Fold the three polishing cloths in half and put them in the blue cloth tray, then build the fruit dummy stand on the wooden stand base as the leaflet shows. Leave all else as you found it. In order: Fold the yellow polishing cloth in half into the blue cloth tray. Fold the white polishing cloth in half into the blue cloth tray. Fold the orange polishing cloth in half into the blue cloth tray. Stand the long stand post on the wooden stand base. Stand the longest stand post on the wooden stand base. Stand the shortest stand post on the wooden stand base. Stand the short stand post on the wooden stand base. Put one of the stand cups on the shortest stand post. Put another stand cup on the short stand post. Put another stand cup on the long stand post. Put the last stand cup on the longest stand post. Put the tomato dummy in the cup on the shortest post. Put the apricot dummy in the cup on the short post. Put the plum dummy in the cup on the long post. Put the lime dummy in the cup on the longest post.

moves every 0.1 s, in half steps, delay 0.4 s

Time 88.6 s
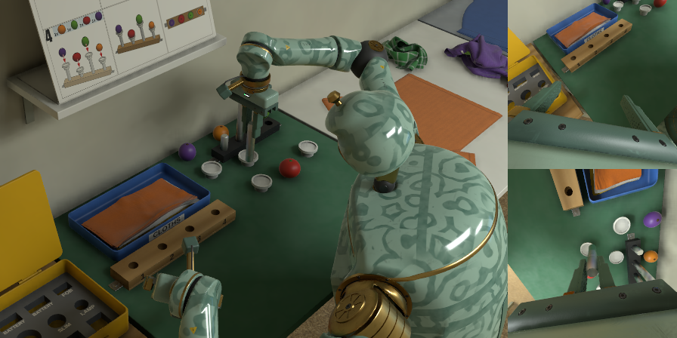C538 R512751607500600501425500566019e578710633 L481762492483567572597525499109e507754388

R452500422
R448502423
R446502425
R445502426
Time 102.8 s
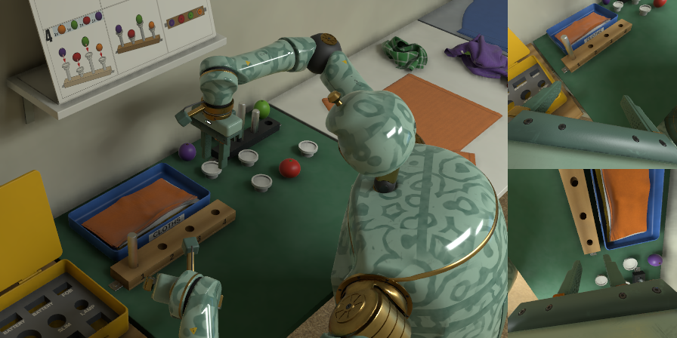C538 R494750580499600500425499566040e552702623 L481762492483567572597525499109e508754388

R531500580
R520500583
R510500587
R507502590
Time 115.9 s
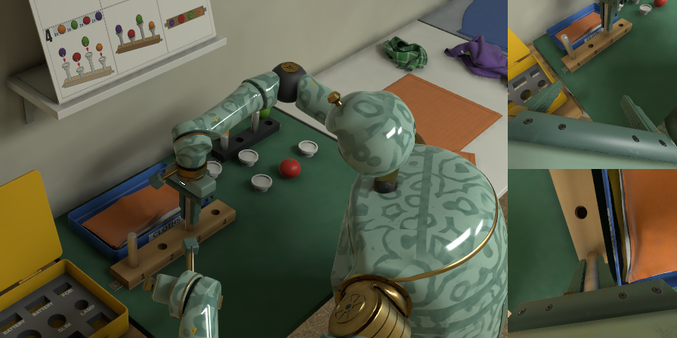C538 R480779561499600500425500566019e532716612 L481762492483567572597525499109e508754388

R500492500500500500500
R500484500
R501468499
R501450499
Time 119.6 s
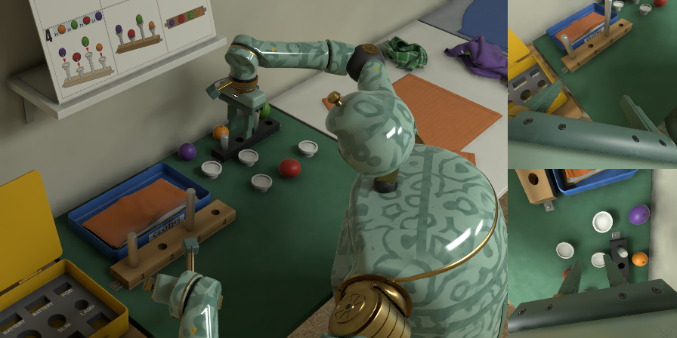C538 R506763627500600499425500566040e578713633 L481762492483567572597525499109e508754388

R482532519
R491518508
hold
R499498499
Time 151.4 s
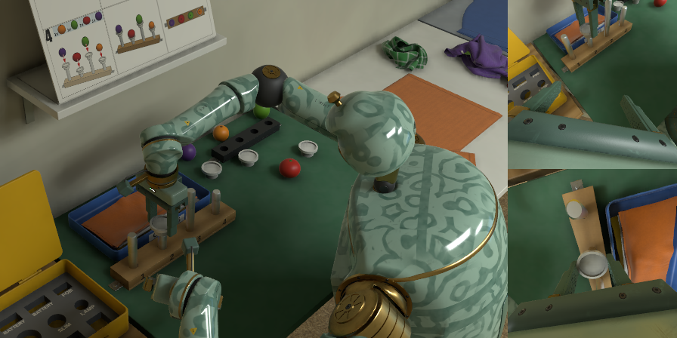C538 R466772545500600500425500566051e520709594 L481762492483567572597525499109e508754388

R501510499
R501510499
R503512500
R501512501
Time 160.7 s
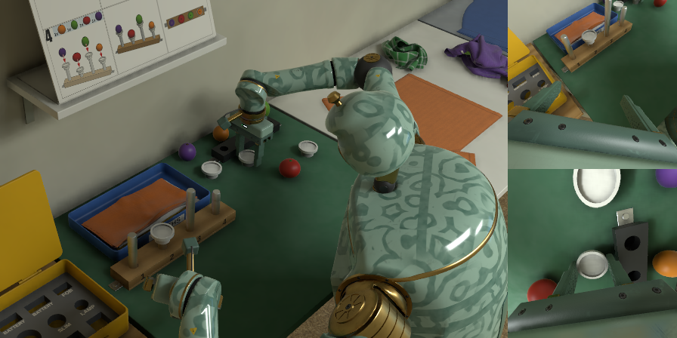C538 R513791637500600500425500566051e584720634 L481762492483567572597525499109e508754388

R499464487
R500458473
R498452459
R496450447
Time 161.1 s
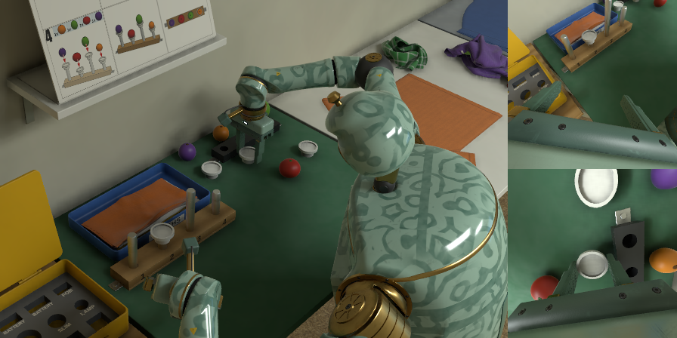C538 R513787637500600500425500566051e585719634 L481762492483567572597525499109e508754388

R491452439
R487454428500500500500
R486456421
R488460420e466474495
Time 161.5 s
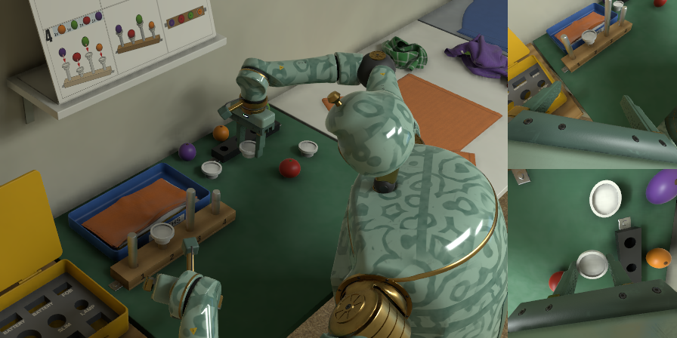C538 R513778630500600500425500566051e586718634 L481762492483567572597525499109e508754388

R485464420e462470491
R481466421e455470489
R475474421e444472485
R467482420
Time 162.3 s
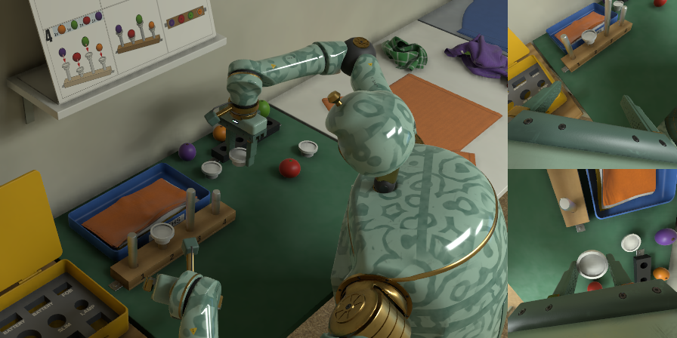C538 R506763598500600501425500566051e572708631 L481762492483567572597525499109e508754388

R473512457
R480516472
R491512487
hold
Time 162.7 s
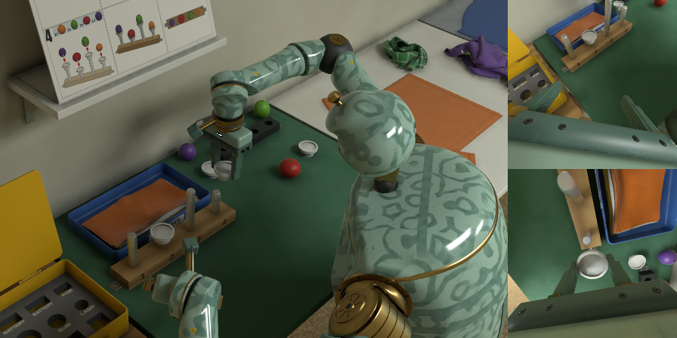C538 R498762582501600500425500566051e557704626 L481762492483567572597525499109e508754388

hold
hold
R500506500
R500512500
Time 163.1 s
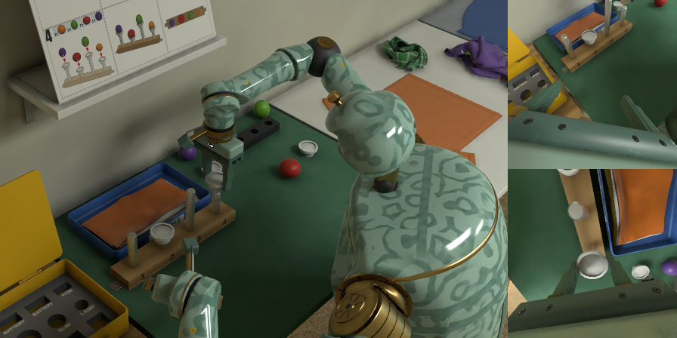C538 R494764577500600500425500566051e550705623 L481762492483567572597525499109e508754388

R501514499
R501514499
R500512500
R501512501
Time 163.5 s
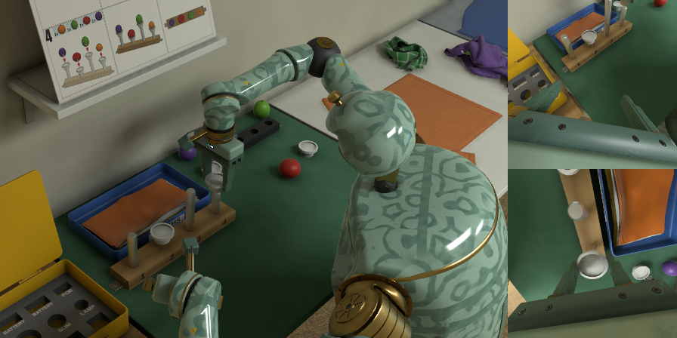C538 R494765577500600500425500566051e550705623 L481762492483567572597525499109e508754388

R503510500
R501510499
R500512500
R500512500
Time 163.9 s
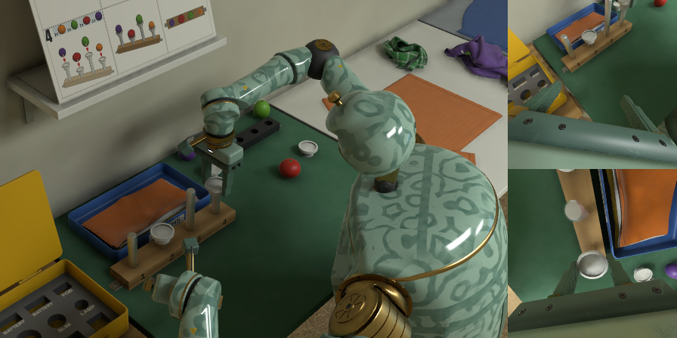C538 R494768577500600500425500566051e550707623 L481762492483567572597525499109e508754388

R501512501
R503512500
R501514499
R500518500
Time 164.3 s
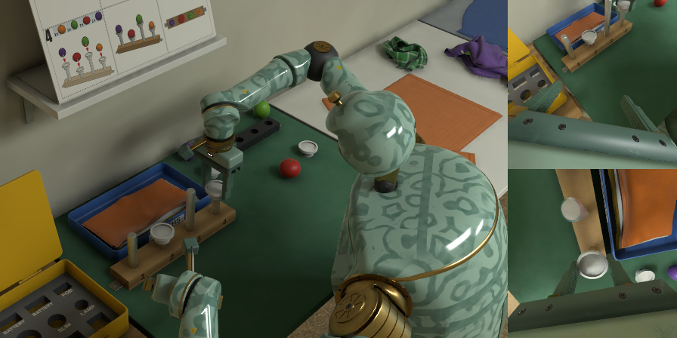C538 R494771577500600500425500566051e549708623 L481762492483567572597525499109e508754388

hold
hold
R501508501
R503502500501500499513
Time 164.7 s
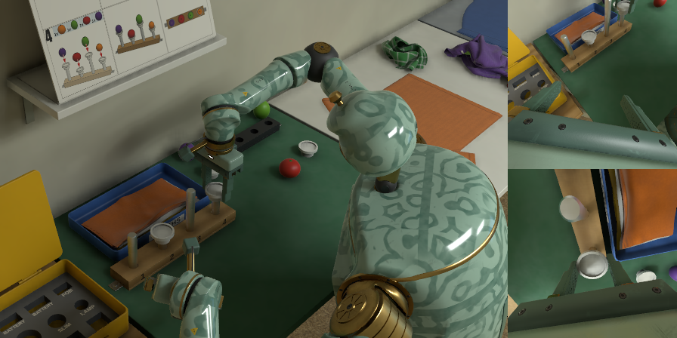C538 R494772577499600500425499566051e549709623 L481762491483567572597525499109e508754388

R503500500
R503498500500500500515
R500492500
R500486500
R500476500
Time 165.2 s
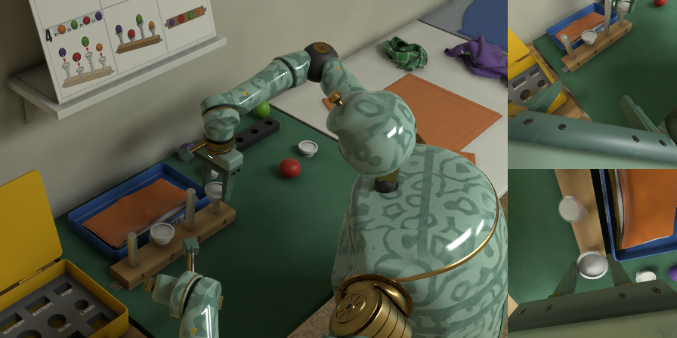C538 R494772577500600500425500566053e549709623 L481762492483567572597525499109e508754388

R501466499
R501458499
R500456500
R500472500
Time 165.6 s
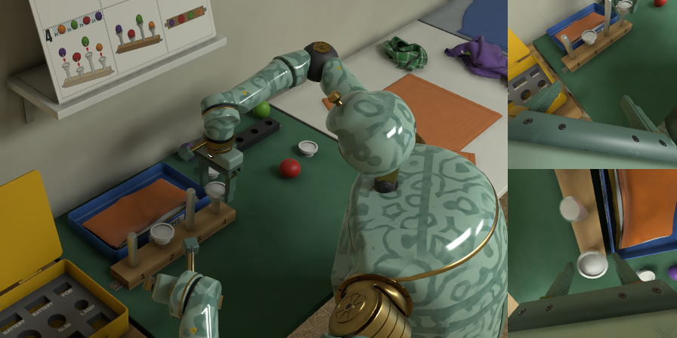C538 R494771577500600500425500566068e549708623 L481762492483567572597525499109e508754388

hold
hold
R515498516
R528498534
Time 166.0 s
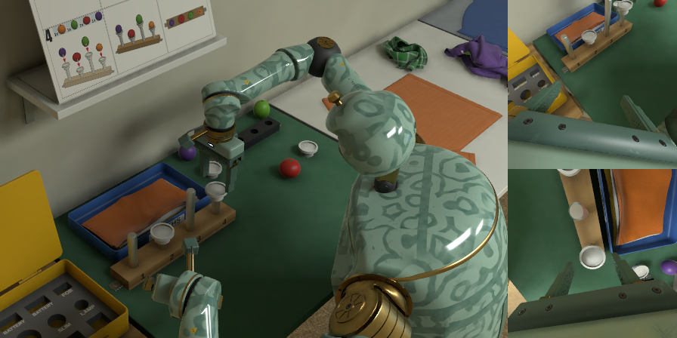C538 R494763577500600500425500566068e550704623 L481762492483567572597525499109e508754388

R534502547
R536508553
R535516560
R530522564
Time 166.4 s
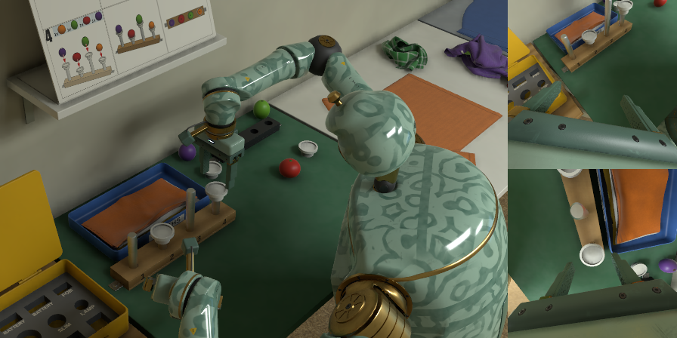C538 R495762578500600500425500566068e552704623 L481762492483567572597525499109e508754388

R519528566e544514517
R507532566
R491534562
R478536560
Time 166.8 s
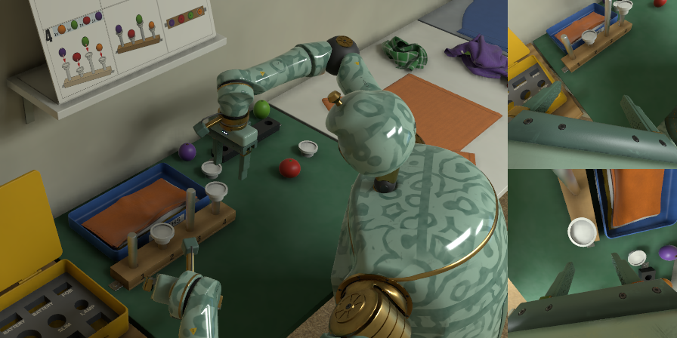C538 R502763589499600500425500566068e563707629 L481762492483567572597525499109e508754388

R467536559
R461536556
R460534551
R462532547
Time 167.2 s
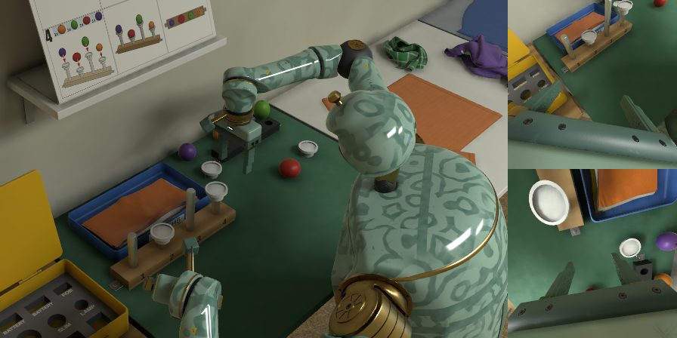C538 R504770603500600500425500566068e570710631 L481762492483567572597525499109e508754388

R467528538
R474522525
R485512513
hold
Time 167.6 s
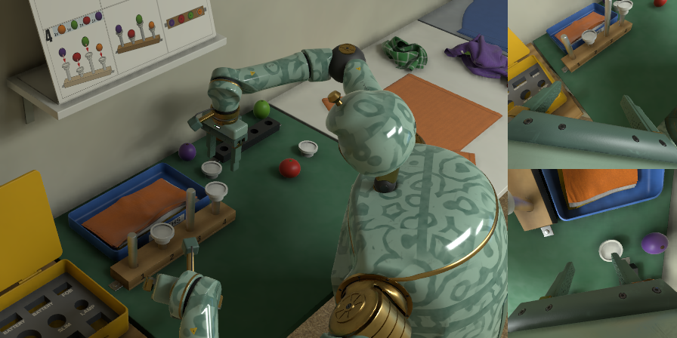C538 R496778615500600500425500566068e566713631 L481762492483567572597525499109e508754388

hold
hold
R501498499500500500500
R501500499500500500497
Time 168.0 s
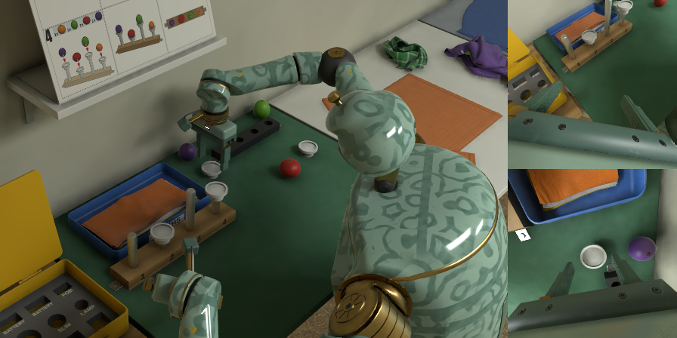C538 R490783621500600500425500566068e561715629 L481762492483567572597525499109e508754388

R500504500
R501510501
R501516501
R503522500
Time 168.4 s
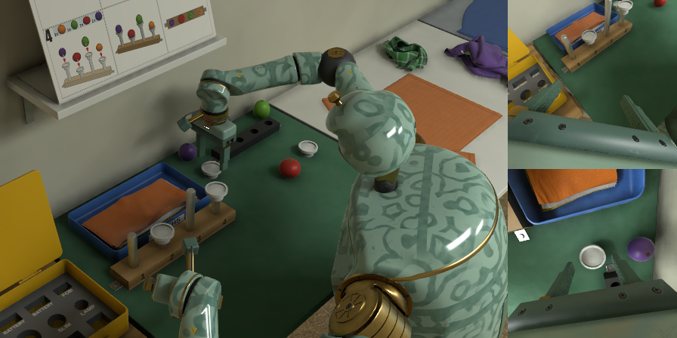C538 R490783621500600500425500566068e561715629 L481762492483567572597525499109e508754388

R501524499
R501524499500500500497
R500516500500500500497
R500510500
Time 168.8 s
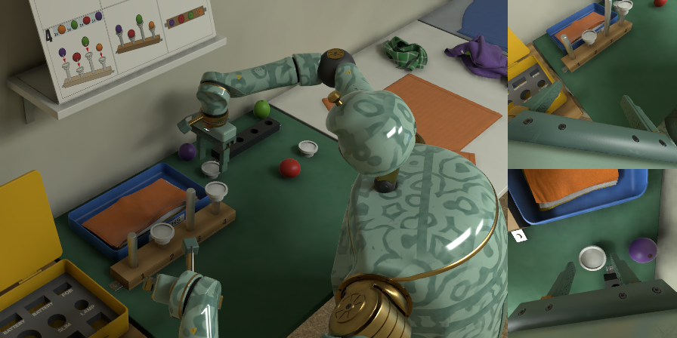C538 R490785621500600500425500566065e561716629 L481762492483567572597525499109e508754388

hold
hold
hold
hold
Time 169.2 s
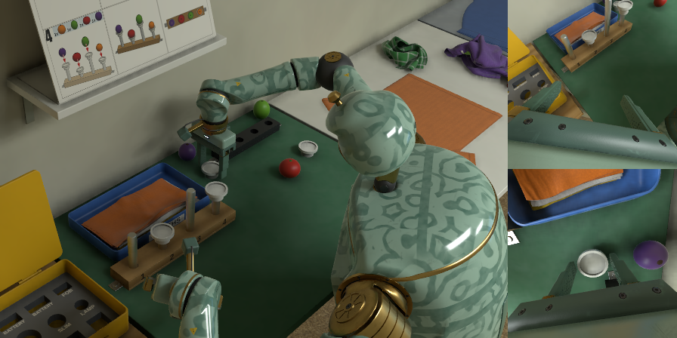C538 R490790621500600500425500566062e560718629 L481762492483567572597525499109e508754388

R500498500500500500492
hold
hold
R501500499500500500460
R501500499500500500460
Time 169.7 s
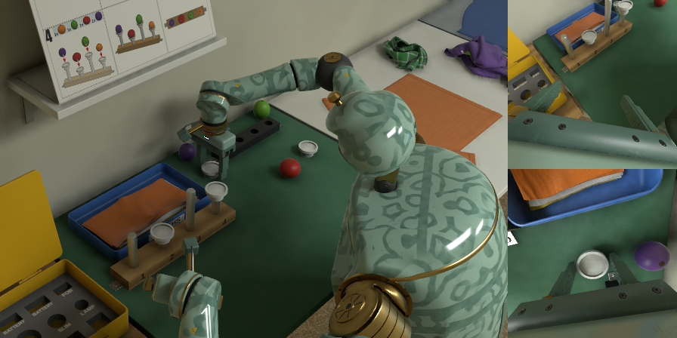C538 R490791621500600500425500566062e560718629 L481762492483567572597525499109e508754388

R503500500500500500490
R503500500500500500490
R501500499500500500490
hold
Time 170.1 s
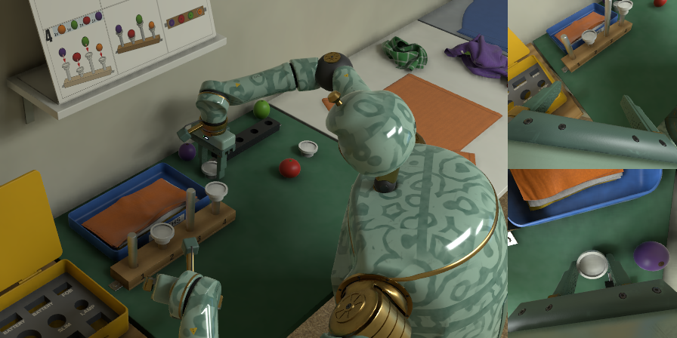C538 R490790621500600500425500566050e560718629 L481762492483567572597525499109e508754388

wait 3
R500494500
R500488500
R500478500
R504472499
R515468487
R527464473
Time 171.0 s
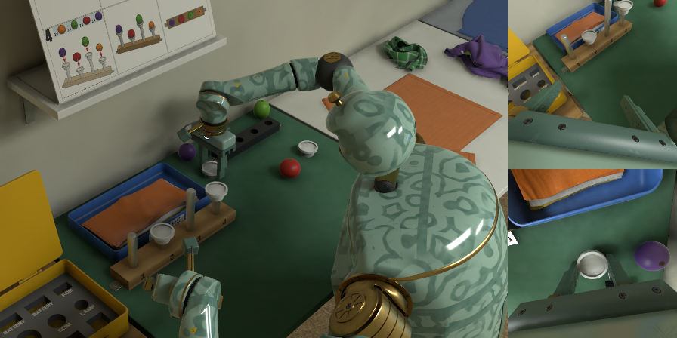C538 R490790621500600500425500566050e560718629 L481762492483567572597525499109e508754388

R538458461
R542452454
R546448449
R544442445
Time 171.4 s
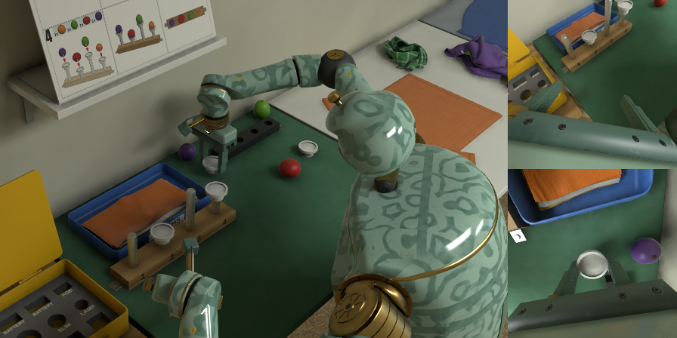C538 R491785620500600500425500566050e562716630 L481762492483567572597525499109e508754388

R540440443e520476501
R533442441
R519442437
R505446437
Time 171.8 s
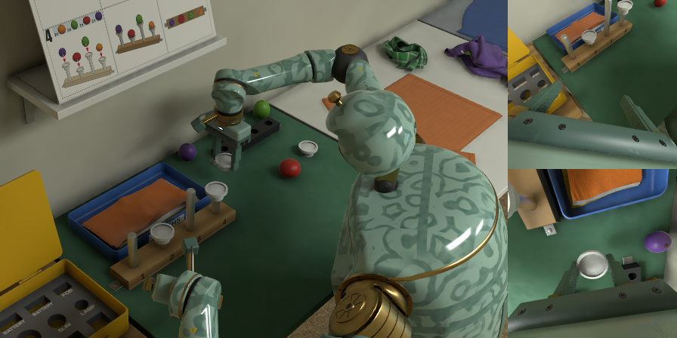C538 R500776611499600501425499566050e569713632 L481762492483567572597525499109e508754388

R488446436
R474450435
R462456433
R456462432
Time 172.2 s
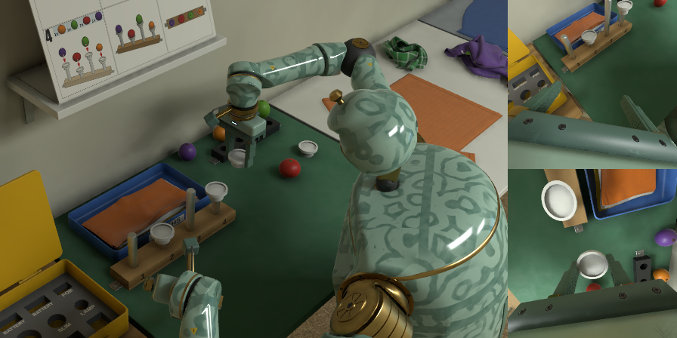C538 R507763599500600501425499566050e571708631 L481762492483567572597525499109e508754388

R450472432e436468461
R447484432
R442492431
R439496431
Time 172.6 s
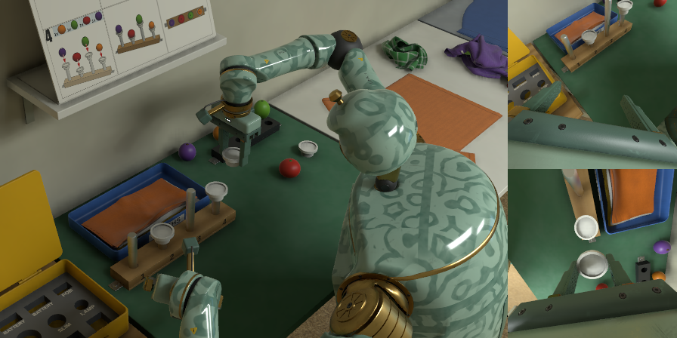C538 R502753585500600501425500566050e561701627 L481762492483567572597525499109e508754388

R439498431
R439498431
R437500432
R437502432
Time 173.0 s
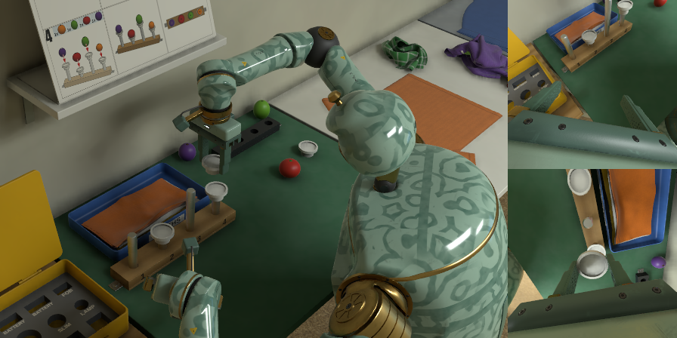C538 R491749570501600500425500566050e546696617 L481762492483567572597525499109e508754388

R439504434
R437508435
R437512435
R438518440
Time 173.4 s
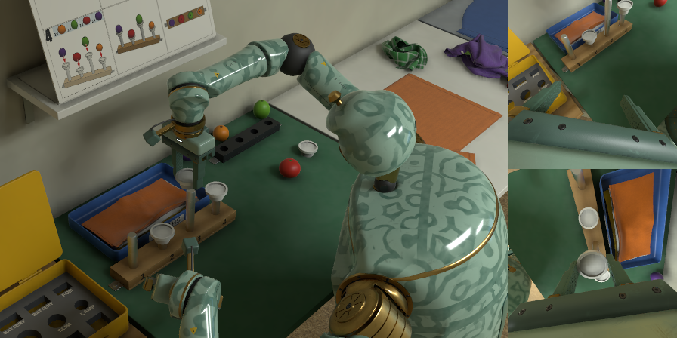C538 R478748555501600500425501566050e531695603 L481762492483567572597525499109e508754388

R444522446
R452526455
R464528465
R476528479
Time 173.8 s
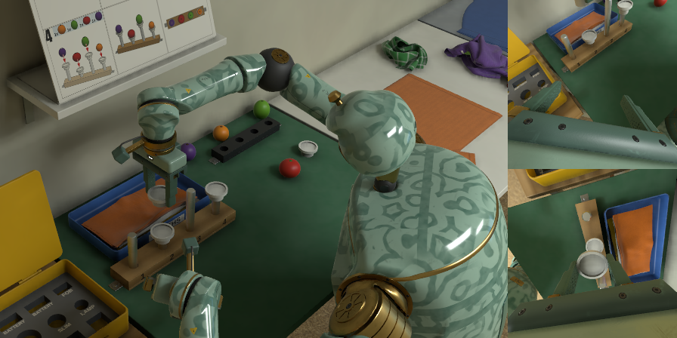C538 R464750541501600500425501566050e520697587 L481762492483567572597525499109e508754388

R486518491
hold
hold
hold
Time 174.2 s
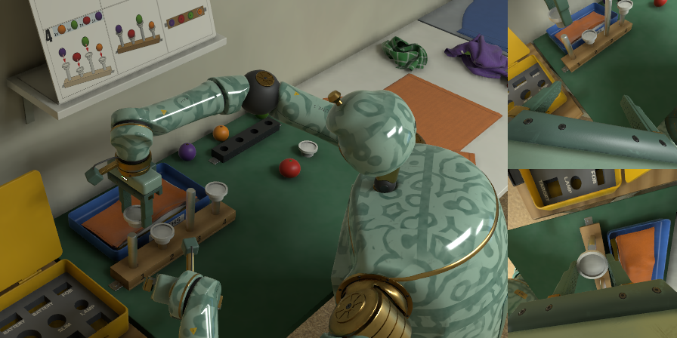C538 R454755531501600500425501566050e514701572 L481762492483567572597525499109e508754388

hold
R503506500
R504512502
R504516502
R503514500
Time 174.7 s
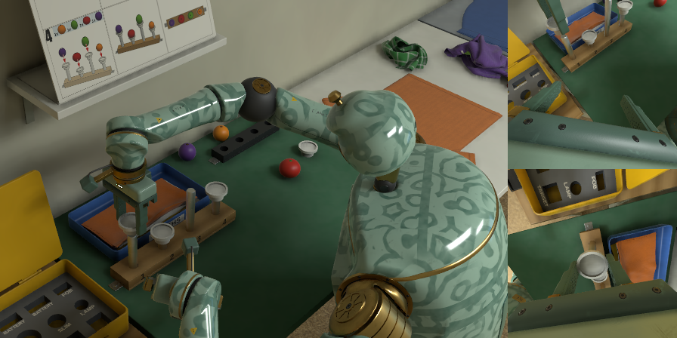C538 R453758529500600500425500566050e513703570 L481762492483567572597525499109e508754388

R500512500
R500510500
R501510501
R503510500
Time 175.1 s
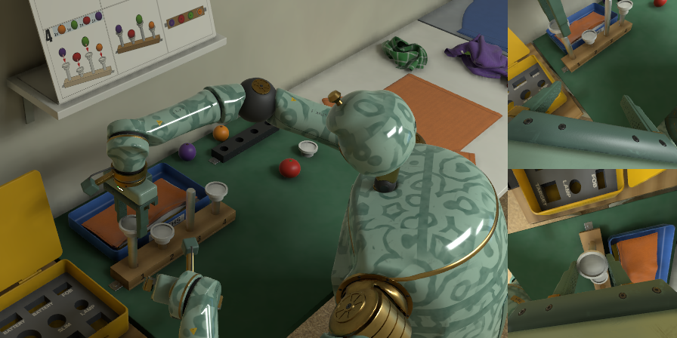C538 R453760530500600500425500566050e513704571 L481762492483567572597525499109e508754388

R503512500
R501512499
R500512500
R500512500
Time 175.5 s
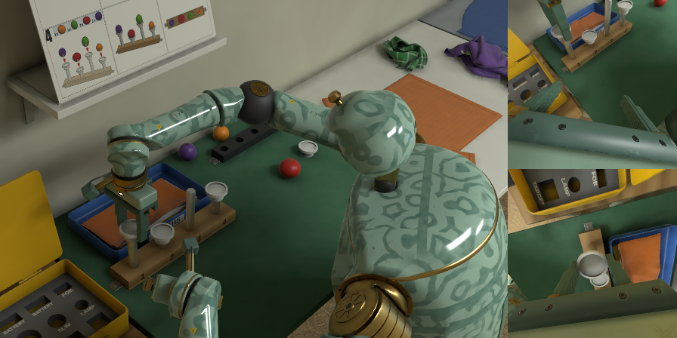C538 R453763530500600500425500566050e512706571 L481762492483567572597525499109e508754388

R503514500
R503520500
R501520501500500500500
hold
